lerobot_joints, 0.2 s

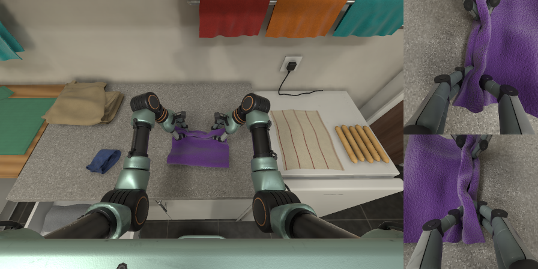R joints 22 -9 82 22 -94 3, 558 -57 189, 11 51 -86, 99 2 14, 5, tips 0 -17 147, 12 3 148, -12 7 147. L joints 22 -8 82 19 -94 3, 567 76 188, 14 -46 -88, -99 0 -16, 2, tips 0 15 146, 12 -2 147, -12 -6 148. Torso joints 840. Base. Head 0 56. Camera 126 0 829, 55 0 -83, 0 -100 0
{"right_j1.pos": 21.6, "right_j2.pos": -9.0, "right_j3.pos": 81.9, "right_j4.pos": 21.6, "right_j5.pos": -94.5, "right_j6.pos": 2.8, "right_grip.pos": 4, "right_thumb_x.pos": 0.0, "right_thumb_y.pos": -16.9, "right_thumb_z.pos": 146.7, "right_index_x.pos": 11.5, "right_index_y.pos": 2.9, "right_index_z.pos": 147.8, "right_middle_x.pos": -11.5, "right_middle_y.pos": 6.8, "right_middle_z.pos": 147.5, "left_j1.pos": 22.1, "left_j2.pos": -8.0, "left_j3.pos": 82.1, "left_j4.pos": 19.4, "left_j5.pos": -93.8, "left_j6.pos": 3.1, "left_grip.pos": 1, "left_thumb_x.pos": 0.0, "left_thumb_y.pos": 14.9, "left_thumb_z.pos": 146.1, "left_index_x.pos": 11.5, "left_index_y.pos": -1.7, "left_index_z.pos": 147.3, "left_middle_x.pos": -11.5, "left_middle_y.pos": -6.3, "left_middle_z.pos": 147.5, "t1.pos": 840.0, "forward.pos": 0.0, "left.pos": 0.0, "turn_left.pos": 0.0, "pan.pos": 0.0, "tilt.pos": 56.1}

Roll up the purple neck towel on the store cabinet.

{"right_j1.pos": 20.5, "right_j2.pos": -8.7, "right_j3.pos": 85.8, "right_j4.pos": 23.4, "right_j5.pos": -95.7, "right_j6.pos": 3.3, "right_grip.pos": 0, "right_thumb_x.pos": 0.0, "right_thumb_y.pos": -1.3, "right_thumb_z.pos": 141.2, "right_index_x.pos": 11.5, "right_index_y.pos": -8.6, "right_index_z.pos": 142.8, "right_middle_x.pos": -11.5, "right_middle_y.pos": -4.5, "right_middle_z.pos": 142.6, "left_j1.pos": 20.9, "left_j2.pos": -8.3, "left_j3.pos": 86.7, "left_j4.pos": 19.6, "left_j5.pos": -95.2, "left_j6.pos": 3.3, "left_grip.pos": 0, "left_thumb_x.pos": 0.0, "left_thumb_y.pos": 1.5, "left_thumb_z.pos": 140.8, "left_index_x.pos": 11.5, "left_index_y.pos": 8.8, "left_index_z.pos": 142.5, "left_middle_x.pos": -11.5, "left_middle_y.pos": 4.4, "left_middle_z.pos": 142.9, "t1.pos": 840.0, "forward.pos": 0.0, "left.pos": 0.0, "turn_left.pos": 0.0, "pan.pos": 0.0, "tilt.pos": 56.1}
